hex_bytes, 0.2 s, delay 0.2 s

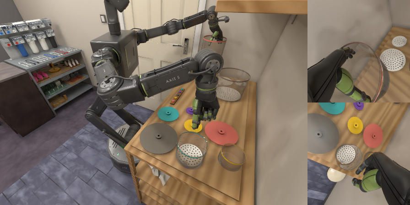R 141 381 344, -26 79 -55, 53 59 60, 4, tips 16 33 124, 16 60 125, 7 44 74, -10 40 66, -22 39 59. L 451 330 1110, -9 99 -7, -80 -12 -59, 96, tips 12 15 120, 21 -124 113, 4 -119 116, -12 -123 111, -28 -117 92. Base. Camera 635, -2 62 78, 100 3 0

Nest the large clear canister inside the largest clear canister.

800800800800800800F6A8008008008008008008008008008008008008008008008008018008008008000008008008008008008008008008008008008008008008008198A772F
